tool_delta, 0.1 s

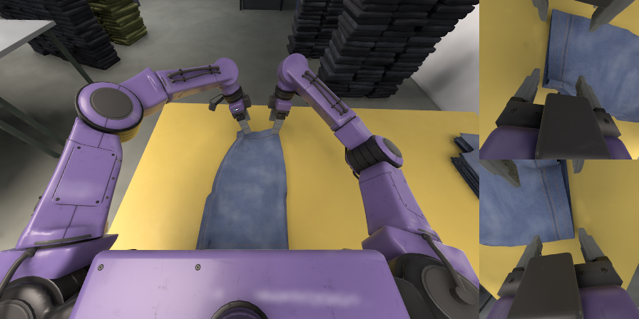R 141 478 470, -10 99 -13, 1 13 99, 74. L 30 478 471, 37 92 -13, -1 -13 -99, 73. Base. Head 0 58. Camera 1342, 0 85 53, 100 0 0

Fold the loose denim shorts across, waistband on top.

R499501517498500500500 L494499516501500500500 B500500500
